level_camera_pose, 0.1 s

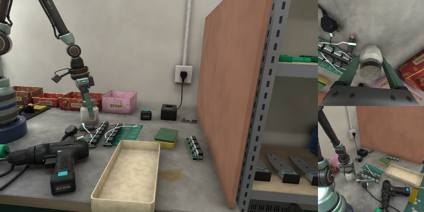R -261 255 767, 17 98 9, -49 0 87, 63. Camera 1057, 1 28 96, 100 -5 0
R435564442517598509451500587063

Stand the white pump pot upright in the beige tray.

R435555441517598509452500588054
